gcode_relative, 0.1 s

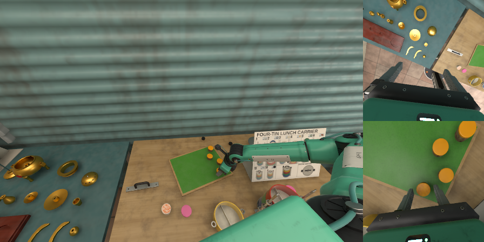R 454 -393 45, 19 12 -98, 55 -84 0, 54. L 548 403 502, 0 0 -100, 0 -100 0, 110. Base. Head -20 40. Camera 134 -29 787, 72 -26 -65, -34 -94 0

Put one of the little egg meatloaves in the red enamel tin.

T1 G91 G1 X0.1 Y0.0 Z-1.6
